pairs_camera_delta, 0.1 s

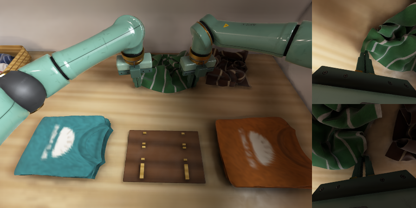R 141 -80 601, 0 58 81, 97 -18 13, 9. L -70 -79 583, 0 54 84, 99 -11 7, 2. Base. Head 0 54. Camera 1235, 0 -58 -81

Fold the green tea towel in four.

R: position x=+1 y=+2 z=+3 rotation rx=-0.2 ry=+0.0 rz=+0.0 grip=-4 | L: position x=+0 y=+0 z=+1 rotation rx=+0.0 ry=+0.0 rz=+0.1 grip=-2 | base forward=+0 left=+0 turn_left=+0.0
